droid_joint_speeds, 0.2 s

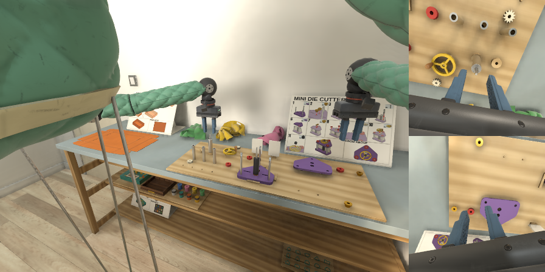R joints 14 52 -16 97 54 -96 -3, 687 -567 191, 0 0 -100, -31 95 0, 30. L joints 40 17 -57 88 42 -98 51, 754 -17 138, 0 0 -100, 4 100 0, 37. Torso joints 946. Base. Camera -77 -389 458, 84 41 -36, 42 -91 -5

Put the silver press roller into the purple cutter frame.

[0.00, 0.00, 0.00, 0.00, 0.00, 0.00, 0.00, 0.73, -0.07, -0.03, -0.04, -0.18, -0.08, 0.18, -0.07, 0.66, 0.000, 0.000, 0.000, 0.00]
